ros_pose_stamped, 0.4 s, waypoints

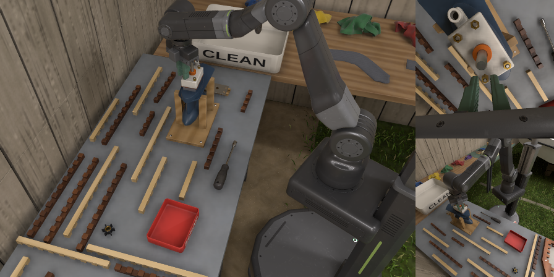R 638 100 268, 0 0 -100, -99 10 0, 16. Base. Camera -104 866 1115, 43 -52 -74, -77 -64 0
pose: {position: {x: 0.6375, y: 0.1002, z: 0.2677}, orientation: {x: 0.670, y: -0.742, z: 0.001, w: 0.001}}
gripper: {position: 0.0163}
base: {forward: 0.0000, left: 0.0000, turn_left: 0.000}

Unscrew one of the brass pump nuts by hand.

pose: {position: {x: 0.6373, y: 0.0998, z: 0.2610}, orientation: {x: 0.670, y: -0.742, z: 0.001, w: 0.000}}
gripper: {position: 0.0003}
base: {forward: 0.0000, left: -0.0001, turn_left: 0.000}
